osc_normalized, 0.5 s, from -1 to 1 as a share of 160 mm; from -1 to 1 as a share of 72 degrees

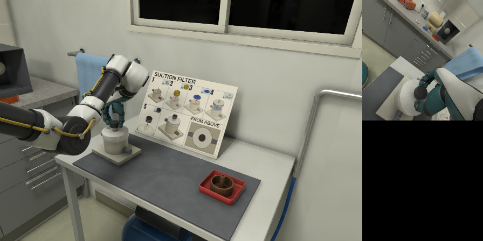R 572 -242 143, 0 0 -100, 34 94 0, 40, tips 15 19 124, 23 74 125, 6 74 125, -10 40 66, -21 39 60. Base. Camera -233 -650 568, 89 17 -42, 21 -98 4

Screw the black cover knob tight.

[0.002, -0.002, -0.005, 0.001, 0.000, -0.010, 0.37, -0.001, 0.032, 0.000, 0.000, -0.032, 0.000, 0.000, -0.030, 0.000, 0.000, 0.000, 0.000, 0.000, 0.000, 0.000, 0.000, 0.000, 0.000]
